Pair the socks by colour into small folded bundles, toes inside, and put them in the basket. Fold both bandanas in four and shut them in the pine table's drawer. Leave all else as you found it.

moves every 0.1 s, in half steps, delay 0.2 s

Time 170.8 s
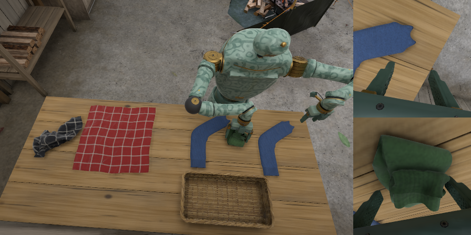C561 R591777364490591459597500477108e525720388 L686748382500600500599500511060e745705423

hold
hold
R500500502500500500493
hold
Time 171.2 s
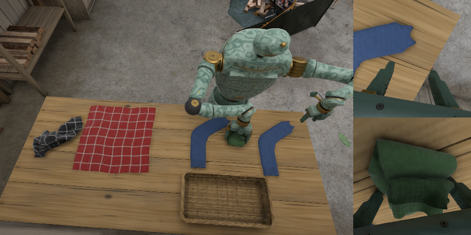C561 R591779364490591459597500477108e525721388 L686747382500600500599500511060e745705423

hold
hold
R500500502500500500492
hold
hold
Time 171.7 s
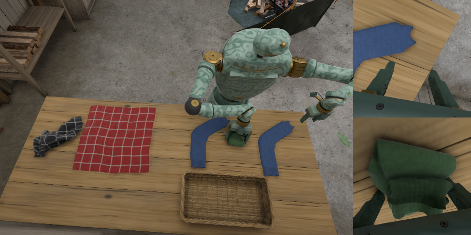C561 R591779364490591459597500477101e525721388 L686748382500600500599500511060e745705423

hold
hold
hold
hold
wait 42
